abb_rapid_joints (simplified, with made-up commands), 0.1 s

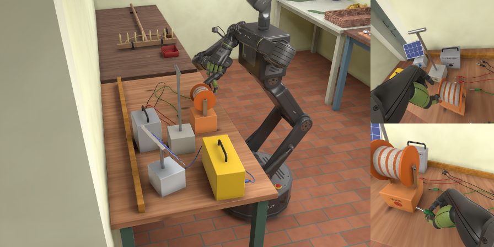R joints 51 20 -80 134 14 -100 112, 345 47 926, 8 47 -88, 98 -18 -1, 1, tips 18 35 125, 16 57 125, 7 45 63, -10 43 56, -22 42 51. L joints 131 56 -100 133 83 -93 114, 402 200 1149, 15 -22 -96, -82 -57 0, 16, tips 16 -25 125, 15 -69 125, 6 -44 75, -10 -40 66, -21 -39 60. Torso joints 427. Base. Camera 1008 1746 1891, -24 -81 -53, -95 30 -3
T_ROB_R: MoveAbsJ [50.6,20.1,-79.5,134.4,13.6,-100.2,112.1], v10, fine, tool0;
T_ROB_R: g_MoveTo 1.4;
T_ROB_R: Set_thumb [17.6,34.5,124.6];
T_ROB_R: Set_index [16.0,57.3,125.2];
T_ROB_R: Set_middle [6.7,44.5,62.8];
T_ROB_R: Set_ring [-10.2,43.0,56.0];
T_ROB_R: Set_little [-22.0,41.8,50.8];
T_ROB_L: MoveAbsJ [131.1,56.3,-100.3,133.0,83.1,-92.8,113.6], v10, fine, tool0;
T_ROB_L: g_MoveTo 16.5;
T_ROB_L: Set_thumb [15.7,-24.9,124.9];
T_ROB_L: Set_index [15.2,-68.8,125.4];
T_ROB_L: Set_middle [6.2,-43.8,74.6];
T_ROB_L: Set_ring [-10.0,-40.2,66.2];
T_ROB_L: Set_little [-21.4,-39.3,59.6];
Set_torso [426.6];
Set_base [0.0,0.0,0.0];

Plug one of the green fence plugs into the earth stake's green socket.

T_ROB_R: MoveAbsJ [50.6,20.0,-79.5,134.3,13.6,-100.3,112.0], v150, fine, tool0;
T_ROB_R: g_MoveTo 0.0;
T_ROB_R: Set_thumb [19.0,45.5,121.4];
T_ROB_R: Set_index [17.6,47.4,121.6];
T_ROB_R: Set_middle [6.6,44.6,62.8];
T_ROB_R: Set_ring [-10.7,42.6,55.5];
T_ROB_R: Set_little [-21.6,41.7,50.7];
T_ROB_L: MoveAbsJ [131.1,56.4,-100.3,132.9,83.1,-92.7,113.5], v80, fine, tool0;
T_ROB_L: g_MoveTo 17.0;
T_ROB_L: Set_thumb [16.1,-24.3,124.2];
T_ROB_L: Set_index [15.1,-68.4,125.4];
T_ROB_L: Set_middle [6.1,-43.0,74.5];
T_ROB_L: Set_ring [-10.0,-40.2,66.8];
T_ROB_L: Set_little [-20.6,-39.3,59.2];
Set_base [-11.2,44.5,-3.8];
